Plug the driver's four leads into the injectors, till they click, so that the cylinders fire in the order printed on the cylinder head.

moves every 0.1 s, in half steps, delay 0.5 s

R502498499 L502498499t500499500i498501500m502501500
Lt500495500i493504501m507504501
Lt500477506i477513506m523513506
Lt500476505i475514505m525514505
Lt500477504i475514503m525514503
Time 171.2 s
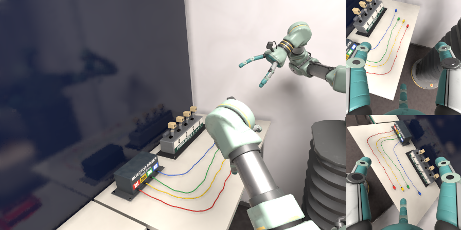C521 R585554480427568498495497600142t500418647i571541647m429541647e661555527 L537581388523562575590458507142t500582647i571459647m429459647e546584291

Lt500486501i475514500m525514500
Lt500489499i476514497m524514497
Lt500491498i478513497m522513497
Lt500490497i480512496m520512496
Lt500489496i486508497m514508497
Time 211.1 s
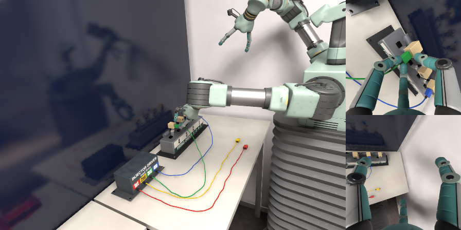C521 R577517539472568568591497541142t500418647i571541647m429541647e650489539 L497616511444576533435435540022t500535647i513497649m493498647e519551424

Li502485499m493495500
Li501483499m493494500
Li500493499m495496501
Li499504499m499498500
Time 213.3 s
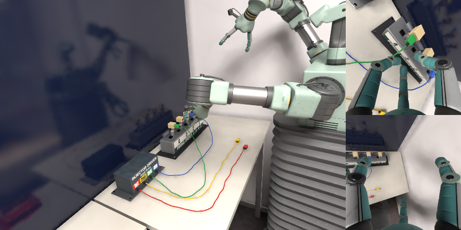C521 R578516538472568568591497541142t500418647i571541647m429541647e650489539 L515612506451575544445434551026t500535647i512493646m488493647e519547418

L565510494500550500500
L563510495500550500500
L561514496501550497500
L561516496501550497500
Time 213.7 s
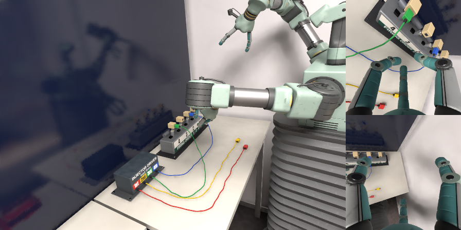C521 R577516538472568568591497541142t500418647i571541647m429541647e650489539 L526613505463575554458434563026t500535647i512493646m488493647e518548412

L558516497502548499500
L558518499500548500500
L558522499500550500500e501502504
L559524501500550500500e501494510
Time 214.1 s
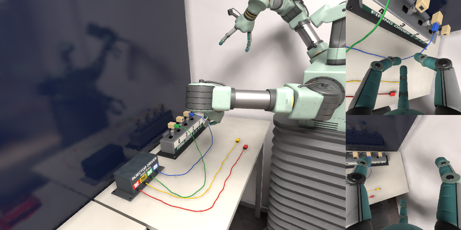C521 R577516538472568568591497541142t500418647i571541647m429541647e650489539 L537615504482575563479434573026t500535647i512493646m488493647e518550408

L557526501500550500500e501494516
L558530503500550500500e502494527
L558534505500550500500e500494534
L559542507502550499500e502492546
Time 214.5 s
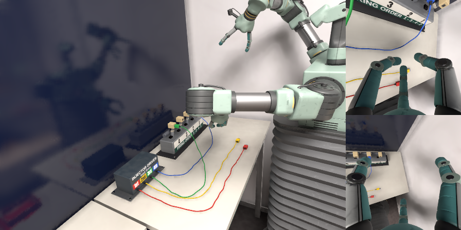C521 R577516538472568568591497541142t500418647i571541647m429541647e650489539 L545618504497575566497434575026t500535647i512493646m488493647e517552406

L562552510502548499500
L563566514500546500500
L561576521500538500500
L553578523500526500500
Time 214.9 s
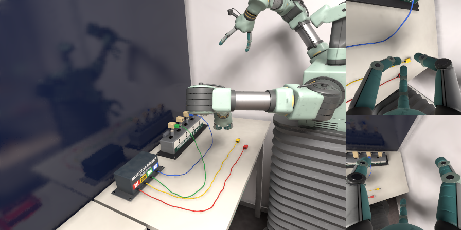C521 R577516538472568568591497541142t500418647i571541647m429541647e650489538 L555623504515575564517434573026t500535647i512493646m488493647e517551409

L540566521500514500500
L526550515
L515526508
L507512502
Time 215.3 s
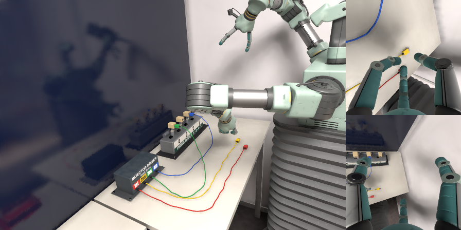C521 R577516538472568568591497541142t500418647i571541647m429541647e650489539 L564633506531575558535434566026t500535647i512493646m488493647e518552419

hold
hold
hold
L506504505
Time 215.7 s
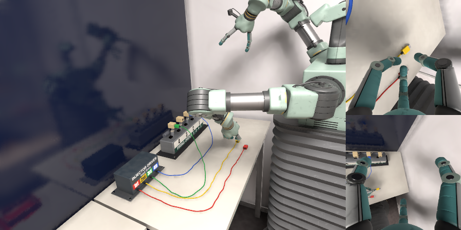C521 R577516539472568568591497541142t500418647i571541647m429541647e650489539 L569642510535575556539434564026t500535647i512493646m488493647e519560425

L509510508
L515522516
L520532523
L523540528
L522542531
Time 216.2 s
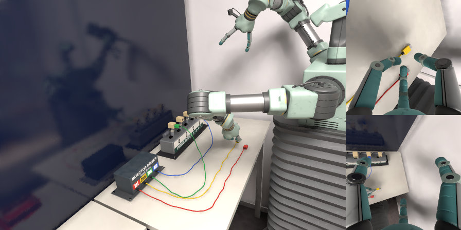C521 R577516539472568568591497541142t500418647i571541647m429541647e650489539 L569643510535575556539434564026t500535647i512493646m488493647e519561425

L519534528e514536538
L515526521e511524530
L513514515e507510521
L511506509
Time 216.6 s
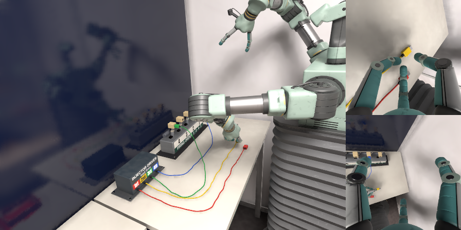C521 R577516539472568568591497541142t500418647i571541647m429541647e650489539 L572648513535575556539434564026t500535647i512493646m488493647e520566429

L508502506
hold
L503498501
Lm501499500
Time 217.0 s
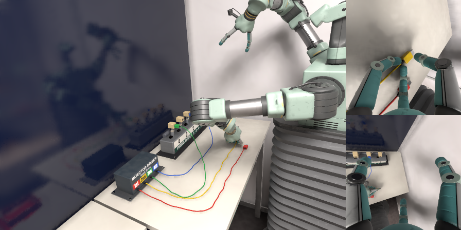C521 R577516539472568568591497541142t500418647i571541647m429541647e650489539 L574653517535575556539434564026t500535647i512493646m488493647e521571433

Li499500501
Lm501498500
hold
Li500499500
Li495502499m504502500
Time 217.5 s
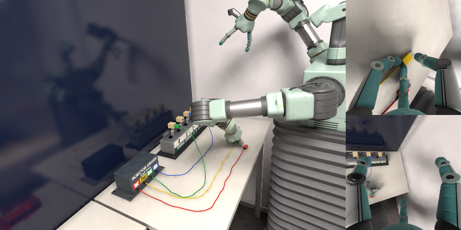C521 R577516539472568568591497541142t500418647i571541647m429541647e650489539 L575653518535575556539434564026t500535647i512493646m488494647e522572434

Li496501500
Li496502500m503503500
L504498499i496502500m503503500
Li495502499
Li493502498m505502500
Li492501496m507501498
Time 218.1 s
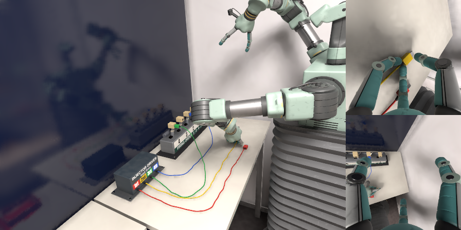C521 R577516539472568568591497541142t500418647i571541647m429541647e650489539 L575653518535575556539434564023t500535647i510494647m490494647e522572435

Li492500497m509501496
Li493498497m509499496
hold
hold
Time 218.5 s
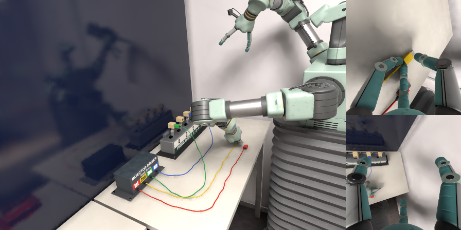C521 R577516539472568568591497541142t500418647i571541647m429541647e650489539 L575653518535575556539434564021t500535647i509496648m490496648e522572434

L501488497
L499474498
L495446497
L489420497500496500500
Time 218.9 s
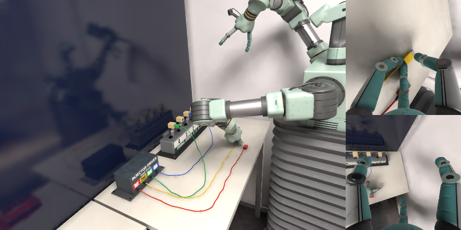C521 R577516539472568568591497541142t500418647i571541647m429541647e650489539 L575653518535575556539434564021t500535647i509496648m491496648e522572435

L474396496500486500500e489422472
L458384494500476500500e489422459
L447388491500464500500e488434447
L441400491500456500500e490454447
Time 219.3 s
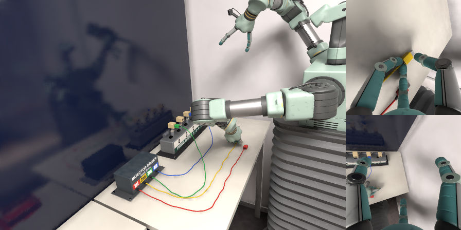C521 R577516539472568568591497541142t500418647i571541647m429541647e650489539 L574651518535575556539434564022t500535647i509494648m491494648e521569434

L439416492502452499500e490468449
L440432496502450499500e494482462
L442444497502450499500
L445454498500450500500
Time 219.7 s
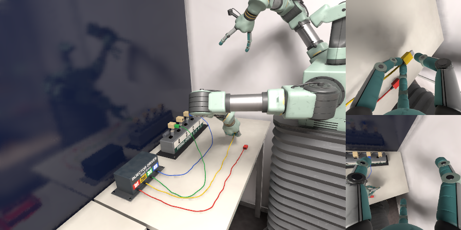C521 R578516539472568568591497541142t500418647i571541647m429541647e650489538 L568634518528575560532434568022t500535647i509494648m491494648e519558428

L448460500500450500500
L448464500500450500500
L450470501500450500500
L450474501500448500500
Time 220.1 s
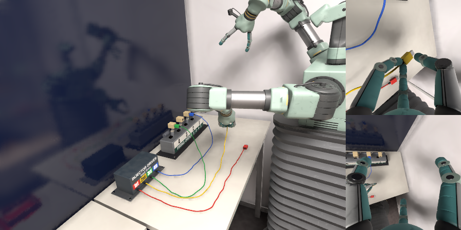C521 R577516538472568568591497541142t500418647i571541647m429541647e650489539 L558622517512575565513433574022t500535647i509494648m491494648e518554421

L451480505500450500500
L451482505500450500500e506486527
L454486506500450500500
L454488508501450502500
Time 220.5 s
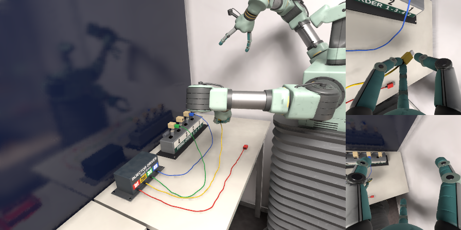C521 R577516539472568568591497541142t500418647i571541647m429541647e650489538 L548616517494575566492434574022t500535647i509494648m491494648e518553420

L454492508498448501500
L455494510498450501500
L454496512500448500500
L452498513500450500500
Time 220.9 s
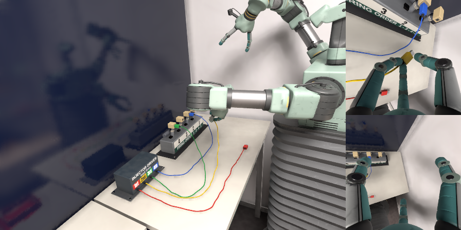C521 R577516538472568568591497541142t500418647i571541647m429541647e650489539 L541614517479575563475434570022t500535647i509494648m491494648e519551423

L449502518501450502500
L444506522501452502500
L439510527500456500500
L437510532500464500500e517510547
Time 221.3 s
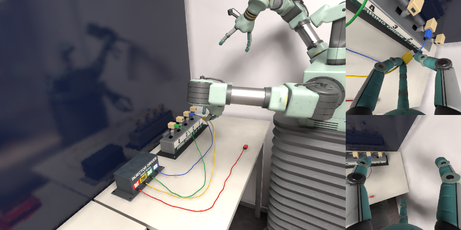C521 R577516539472568568591497541142t500418647i571541647m429541647e650489539 L533613519462575554456434561022t500535647i509494648m491494648e521549430

L444508530500476500500
L457504522
L475500514
hold
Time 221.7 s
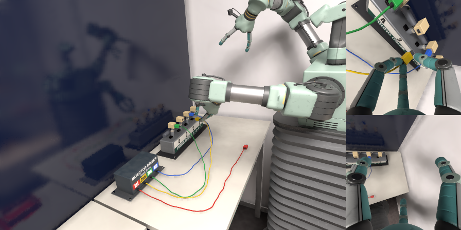C521 R577516539472568568591497541142t500418647i571541647m429541647e650489539 L524614521449575542441434547022t500535647i509494648m491494648e523550438

L498496501
hold
hold
L498498501
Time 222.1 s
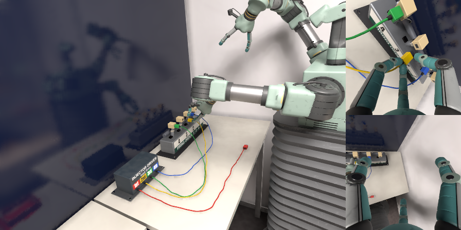C521 R577516539472568568591497541142t500418647i571541647m429541647e650489538 L515616526444575535435434539022t500535647i509494648m491494648e525551442

L495498504499500498500
L491500505
L493498504499498498500
L495498504
L498498501
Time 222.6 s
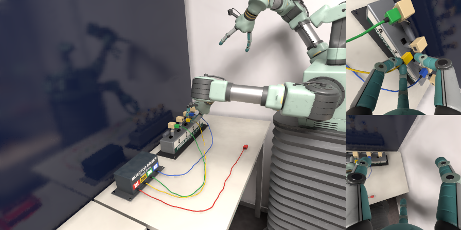C521 R578516539472568568591497541142t500418647i571541647m429541647e650489538 L514616526444575535436434539022t500535647i509494648m491494648e525551442

hold
hold
hold
hold
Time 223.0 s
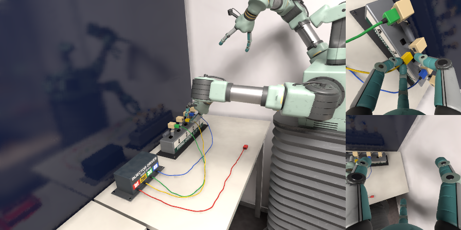C521 R577516539472568568591497541142t500418647i571541647m429541647e650489538 L512616527444576534435435538022t500535647i509494648m491494648e525552442

L500498500
L498500501501500504500
L497500503
L495500504
L493498504
L493496504
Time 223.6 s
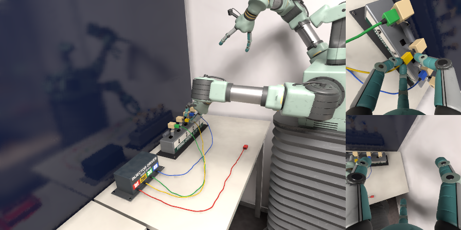C521 R577516539472568568591497541142t500418647i571541647m429541647e650489538 L512616527444576534435435538022t500535647i509494648m491494648e525552442

L493496504
L493494504
hold
hold
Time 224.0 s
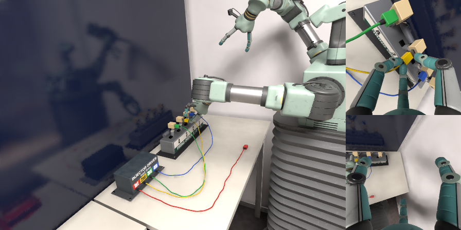C521 R577516539472568568591497541142t500418647i571541647m429541647e650489538 L511616528443575534436434538022t500535647i509494648m491494648e525552443

Li497505498m502505498
Li496508497m502508497
Li495510496m503510496
Li495510496m505510496
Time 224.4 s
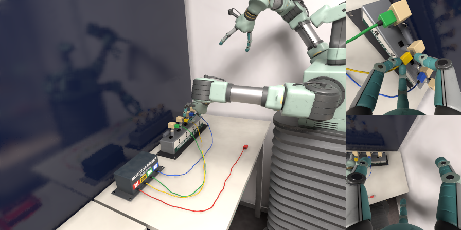C521 R578516538472568568591497541142t500418647i571541647m429541647e650489538 L510616529443575534435434538024t500535647i509492649m491492648e525552443

L496496501i495510496m506509496
Li494508496m507506496
hold
hold
hold
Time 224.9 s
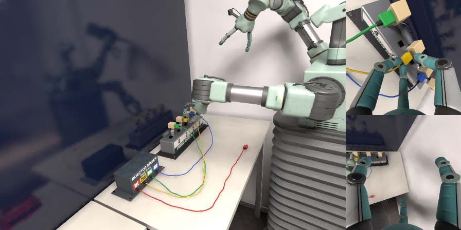C521 R578516539472568568591497541142t500418647i571541647m429541647e650489539 L510616529444575534435434538022t500535647i510496648m490497648e525553443

L491494505500500500500m504496499
L483492507m506494499
L476490512499500498500m508492498
L471488515m511494496
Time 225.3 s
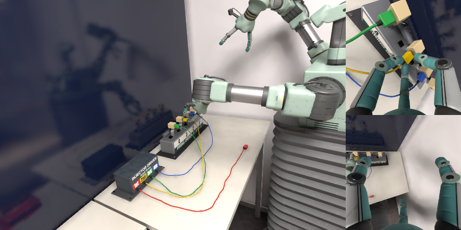C521 R578516539472568568591497541142t500418647i571541647m429541647e650489539 L510616529444575534435434538021t500535647i511499648m490499647e525553443

L467486521m511499495
L463486524m510507494
L460486525
L454486527
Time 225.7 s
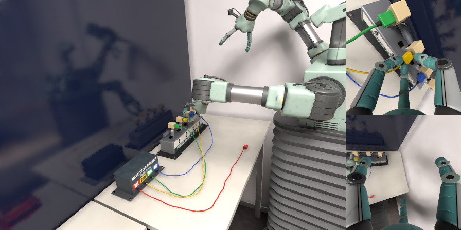C521 R578516538472568568591497541142t500418647i571541647m429541647e650489539 L509616529444576533435435538024t500535647i512495649m492492648e525553443

L450488528
L448490529
L451492526
L457496517i494515497
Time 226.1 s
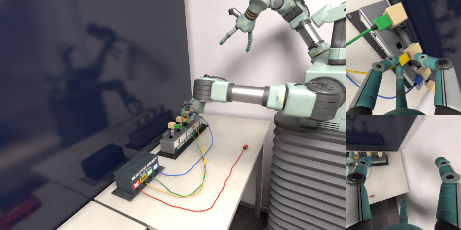C521 R578516538472568568591497541142t500418647i571541647m429541647e650489539 L507615530445577532433437539033t500535647i514486650m494484648e526553445

L464500513
L473506508
L485512500
L496516493
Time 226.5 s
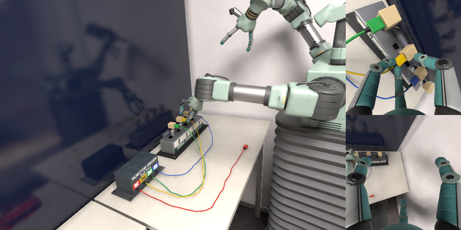C521 R579516538472568568591497541142t500418647i571541647m429541647e650489539 L505613532447579531432438540041t500535647i514478651m493478648e527553446

L505520488
L512522484
L514518483
L514516485m509510494
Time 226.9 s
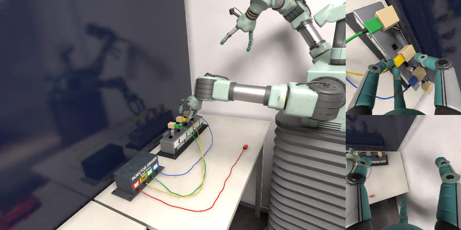C521 R579516538472568568591497541142t500418647i571541647m429541647e650489539 L505612533447578532433438540043t500535647i514475650m494476648e526552446

Li494502498m510507494
L505506490i495500499m510506495
Li496501499m509505495
Li496503499m509506495
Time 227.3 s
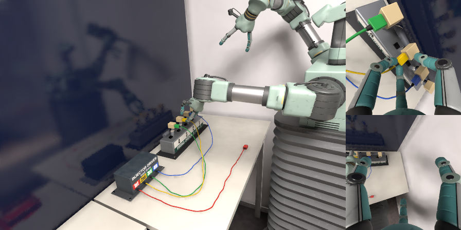C521 R577516539472568568591497541142t500418647i571541647m429541647e650489539 L507615531445577533434436539028t500535647i514488650m493489647e525553444

L500498494
hold
Li502494499m493495500
Li504489499m493494500
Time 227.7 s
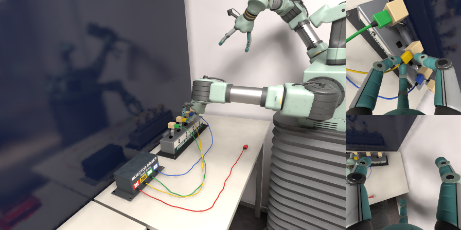C521 R577517539472568568591497541142t500418647i571541647m429541647e650489539 L508617530444576534435435539022t500535647i513494649m493496646e525553443

Li503488499m493493500
Li500498498m495495500
Li498505499m499499501
Li497507499m501501501
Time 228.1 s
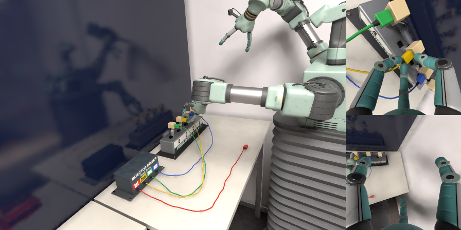C521 R578516539472568568591497541142t500418647i571541647m429541647e650489538 L509617530444576534435435539021t500535647i513496649m493498646e525554443

Lm502502501
hold
hold
Li500501500
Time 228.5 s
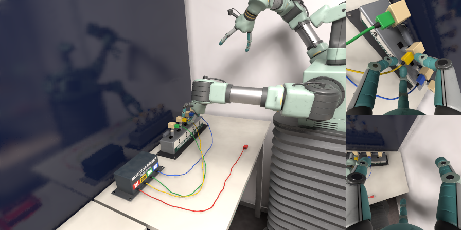C521 R577516539472568568591497541142t500418647i571541647m429541647e650489538 L508617529444576534435435538032t500535647i514487647m486491646e525553443

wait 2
L511492495
L523488487
L546480471500506500500
L566478456498514501500
L581478445498526501500
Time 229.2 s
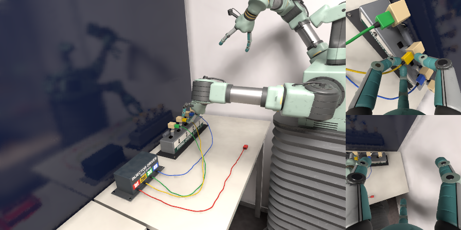C521 R577516539472568568591497541142t500418647i571541647m429541647e650489538 L508617529444576534435435538026t500535647i512493647m488493647e525553443

L588484439498538501500e483478445
L584490440500546500500e480488435
L577496445500550500500e478496429
L570500449499550498500e481502433
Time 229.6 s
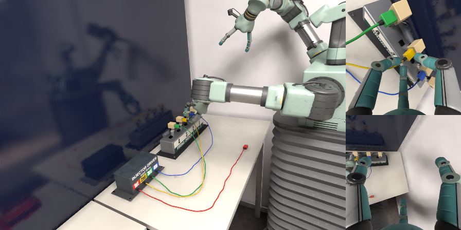C521 R577516539472568568591497541142t500418647i571541647m429541647e650489538 L514615526445576535436435540026t500535647i512493647m488493647e524551441

L566504450499550498500e484510434
L563506453499550498500
L559506454500552500500
L558508457498552501500
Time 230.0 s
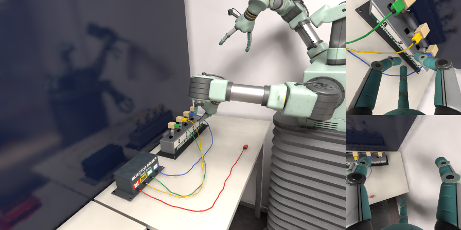C521 R578516539472568568591497541142t500418647i571541647m429541647e650489539 L527613517454576546447435553026t500535647i512493647m488493647e521548431

L556510457498552501500
L554512458498552501500
L552514459500550500500e494510439
L553516461500550500500
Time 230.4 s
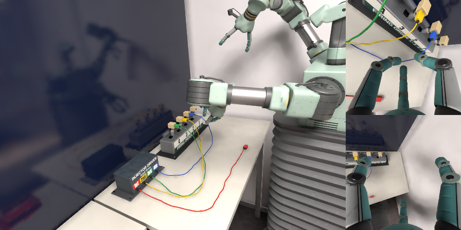C521 R577516539472568568591497541142t500418647i571541647m429541647e650489539 L538614510470576558465435568026t500535647i512493647m488493647e519549421

L551516461500550500500
L551518463499552498500
L549520464499552498500
L550524466499552498500
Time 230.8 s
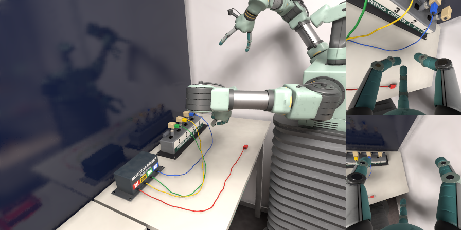C521 R577516538472568568591497541142t500418647i571541647m429541647e650489539 L546616504485576563483436575026t500535647i512493647m488493647e517552411

L550528466500550500500e501492483
L551532468500550500500
L551538468500550500500
L554550471498552501500
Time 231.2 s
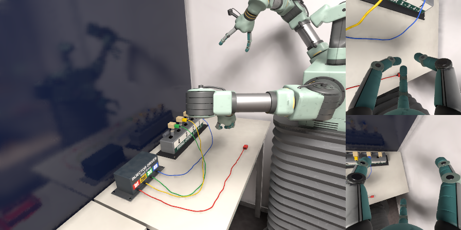C521 R577516538472568568591497541142t500418647i571541647m429541647e650489539 L555620497506577564507436576026t500535647i512493647m488493647e517552403

L557562474498550501500e497518530
L556574485498542501500
L553582494500530500500
L540572502500518500500
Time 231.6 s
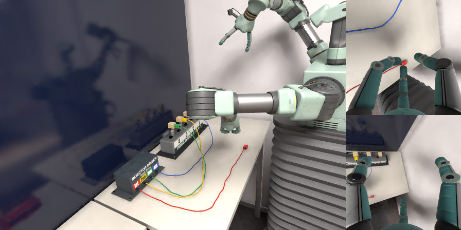C521 R577516538472568568591497541142t500418647i571541647m429541647e650489539 L563625492523577560528436571026t500535647i512493647m488493647e517552401

L527554506
L514528506
hold
L504502501
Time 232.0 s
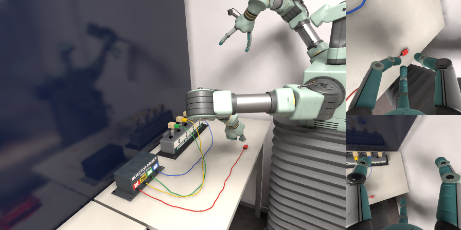C521 R577516538472568568591497541142t500418647i571541647m429541647e650489539 L571635489535577553542436564026t500535647i512493647m488493647e517556406

hold
hold
hold
L506504505
